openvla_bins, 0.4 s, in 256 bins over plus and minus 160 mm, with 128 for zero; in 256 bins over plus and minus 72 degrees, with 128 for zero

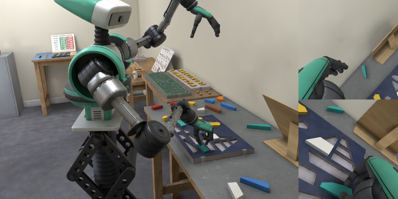R 247 196 1327, 8 93 35, 98 -14 14, 5, tips 15 32 124, 16 61 126, 6 44 74, -10 40 66, -21 39 59. L 259 -302 1367, 5 95 32, -100 4 3, 96, tips 15 12 123, 21 -106 124, 4 -106 125, -13 -107 122, -28 -104 102. Base. Camera 1522, -5 -95 -32

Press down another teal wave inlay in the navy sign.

128 128 128 128 128 128 0 128 131 128 128 126 127 128 128 128 129 128 128 128 128 128 128 128 128 128 128 128 255 128 128 128 128 128 128 128 128 128 128 128 128 128 128 128 128 128 128
